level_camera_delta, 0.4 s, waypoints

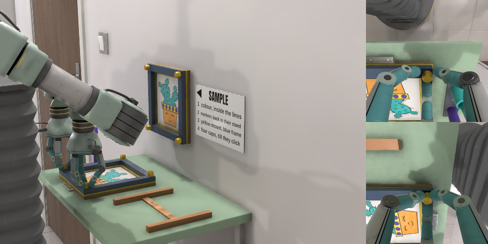R -275 499 1413, 0 100 0, -100 0 0, 12, tips 0 -13 146, 13 7 146, -13 7 146. L -378 497 1587, 0 100 0, -87 0 50, 26, tips 0 21 146, 18 -11 146, -18 -10 147. Base. Camera 545, 0 23 97, 100 1 0

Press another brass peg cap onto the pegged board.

R500501500500500500514t500528481i466481471m534480470 L500501500500500500488t500493500i495503500m506504500 B500500500
